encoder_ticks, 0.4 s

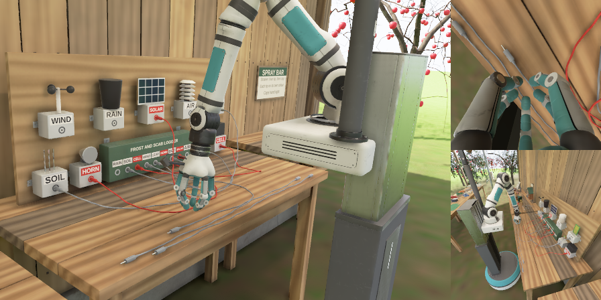R joints -40 35 131 43 10 87, 346 278 65, 0 16 -99, 1 -99 -16, 30, tips 0 -23 147, 22 -7 146, 13 18 146, -14 19 147, -22 -7 147. Torso joints 766. Base. Camera -370 1099 514, 58 -78 -25, -79 -60 6
1598,2451,3538,2538,2166,3039,30,0,-23,147,22,-7,146,13,18,146,-14,19,147,-22,-7,147,766,0,0,2048

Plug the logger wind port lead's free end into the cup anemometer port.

1534,2521,3459,2534,2161,3112,30,0,-23,146,22,-7,146,13,18,146,-13,19,147,-22,-6,146,766,0,0,2048
